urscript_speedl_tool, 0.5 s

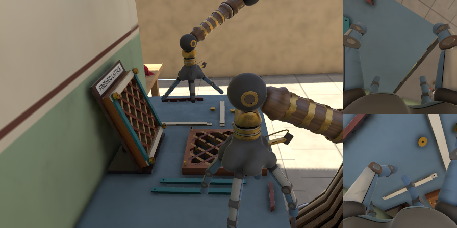R 51 629 1529, 1 100 0, 4 -1 -100, 21, tips 0 -20 179, 146 0 157, 0 20 179, -146 0 157. L 136 543 642, 0 100 0, 89 0 -46, 195, tips 0 110 179, 110 0 179, 0 -110 179, -110 0 179. Base. Camera 713, -4 42 91, 100 9 0

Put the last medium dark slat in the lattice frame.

speedl(in_tool([-0.061, -0.225, 0.003, 0.00, -0.01, 0.29]), a=5) # right
rq_move(228) # right
set_thumb([0.000, 0.000, 0.000]) # right
set_index([0.000, 0.000, 0.000]) # right
set_middle([0.000, 0.000, 0.000]) # right
set_ring([0.000, 0.000, 0.000]) # right
speedl(in_tool([0.001, 0.000, 0.000, 0.00, 0.00, 0.00]), a=5) # left
rq_move(0) # left
set_thumb([0.000, 0.000, 0.000]) # left
set_index([0.000, 0.000, 0.000]) # left
set_middle([0.000, 0.000, 0.000]) # left
set_ring([0.000, 0.000, 0.000]) # left
set_base([0.000, 0.000, 0.000])
